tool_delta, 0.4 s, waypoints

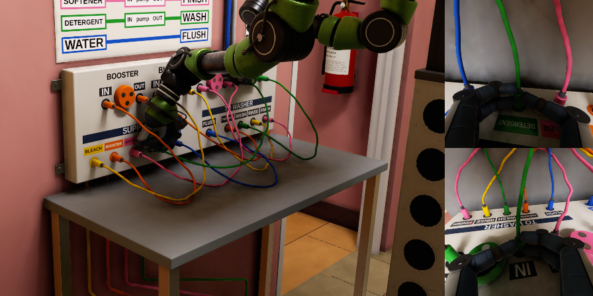R 73 322 1733, -30 95 13, -63 -9 -77, 4, tips 0 -10 126, 12 10 130, -12 12 132. L -150 459 1480, -10 96 24, -73 9 -68, 4, tips 0 10 126, 12 -11 130, -12 -12 132. Base. Camera 530, 1 29 96, 100 -4 0

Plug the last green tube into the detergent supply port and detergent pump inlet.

R494500500500498500496t500519485i500483489m500479486 L491500499502501500496t500481486i500518488m500521486 B502500500
